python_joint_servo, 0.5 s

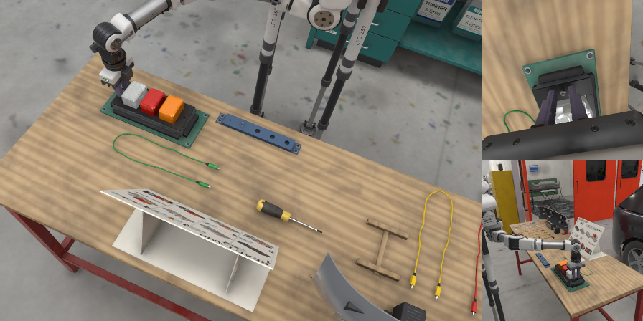R joints 92 96 -101 61 -80 84 69, 543 -580 64, -1 1 -100, -98 20 1, 22. Torso joints 671. Base. Camera 1334 -111 1106, -52 -4 -86, -20 98 8
arm.servo_j([1.609, 1.671, -1.757, 1.063, -1.392, 1.472, 1.211])
arm.gripper.move(0.022)
torso.move(0.671)
base.move(0.000, 0.000, 0.000)

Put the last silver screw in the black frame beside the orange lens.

arm.servo_j([1.615, 1.732, -1.723, 1.072, -1.357, 1.529, 1.202])
